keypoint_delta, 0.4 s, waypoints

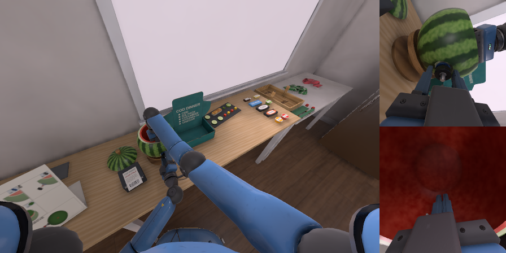R -180 626 457, 3 100 -6, 87 0 49, 4. L -140 643 385, -33 11 94, 44 -86 26, 48. Base. Camera 782, 0 72 70, 100 0 0

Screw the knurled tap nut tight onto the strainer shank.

R500500500497500497505500501 L519512507462475485462476485 B500500500
